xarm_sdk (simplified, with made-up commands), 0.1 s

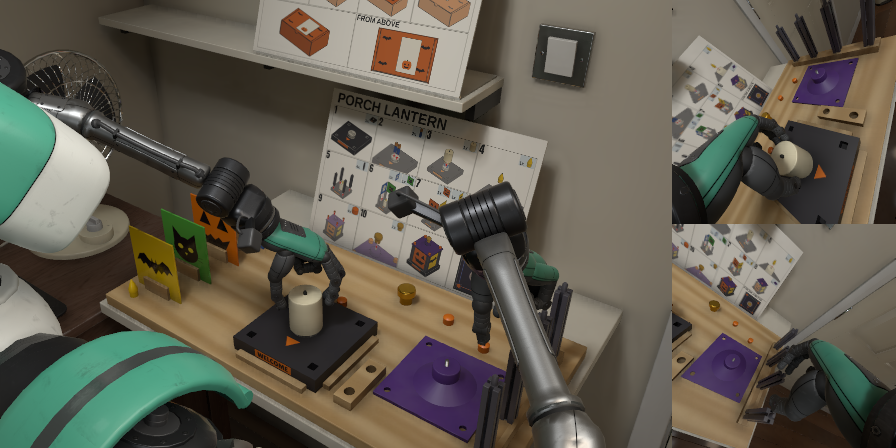R 492 -292 1045, -1 0 -100, 100 -6 -1, 40, tips 15 19 124, 24 74 125, 6 74 125, -10 40 66, -22 39 60. L 503 8 939, 0 0 -100, -78 63 1, 57, tips 15 -11 124, 24 -82 125, 7 -83 126, -10 -40 66, -22 -39 60. Base. Camera -119 -508 1556, 69 51 -52, 59 -81 0
right.set_servo_cartesian([492.4, -291.9, 1045.0, -179.5, -0.2, 86.8])
right.set_gripper_position(350)
right.move_thumb(14.9, 19.3, 124.0)
right.move_index(24.0, 73.9, 125.2)
right.move_middle(6.1, 73.8, 124.9)
right.move_ring(-10.0, 40.3, 65.7)
right.move_little(-21.5, 38.7, 59.9)
left.set_servo_cartesian([503.2, 8.3, 938.6, 179.7, 0.1, -128.9])
left.set_gripper_position(502)
left.move_thumb(14.9, -10.9, 124.1)
left.move_index(24.0, -82.4, 125.3)
left.move_middle(6.7, -82.9, 125.5)
left.move_ring(-10.1, -40.2, 65.8)
left.move_little(-21.6, -39.1, 59.6)
base.move(0.0, 0.0, 0.0)

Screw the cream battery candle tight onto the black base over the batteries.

right.set_servo_cartesian([492.6, -291.6, 1044.7, -179.5, -0.2, 86.8])
right.set_gripper_position(349)
right.move_thumb(15.0, 19.4, 124.0)
right.move_index(24.0, 73.7, 125.1)
right.move_middle(6.1, 73.9, 124.9)
right.move_ring(-10.1, 40.3, 65.6)
right.move_little(-21.3, 38.6, 59.9)
left.set_servo_cartesian([503.7, 8.6, 938.5, 179.7, 0.1, -107.7])
left.set_gripper_position(500)
left.move_thumb(14.9, -11.2, 124.1)
left.move_index(23.9, -82.3, 125.3)
left.move_middle(6.7, -83.6, 125.5)
left.move_ring(-10.2, -40.3, 65.5)
left.move_little(-20.9, -39.8, 59.2)
base.move(0.0, 0.1, 0.0)
